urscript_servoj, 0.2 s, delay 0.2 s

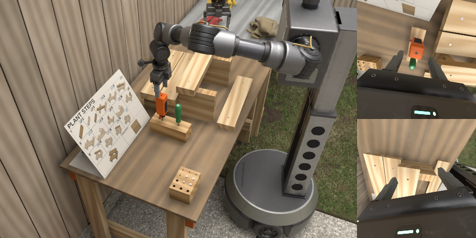R joints 121 42 -120 128 -70 13 69, 430 -289 313, 0 0 -100, -97 -22 0, 106. L joints 108 14 -126 75 -63 24 -43, 620 195 260, 0 0 -100, -25 -97 0, 66. Torso joints 801. Base. Camera 319 1454 1338, 13 -70 -70, -98 -17 0
servoj([2.1134, 0.7398, -2.0910, 2.2273, -1.2239, 0.2268, 1.1993]) # right
rq_move(10) # right
servoj([1.8790, 0.2457, -2.2013, 1.3158, -1.1027, 0.4229, -0.7487]) # left
rq_move(103) # left
set_torso([0.801])
set_base([0.000, 0.000, 0.0000])

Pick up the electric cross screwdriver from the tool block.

servoj([1.7802, 0.2392, -2.2134, 1.2878, -1.0479, 0.3519, -0.7466]) # left
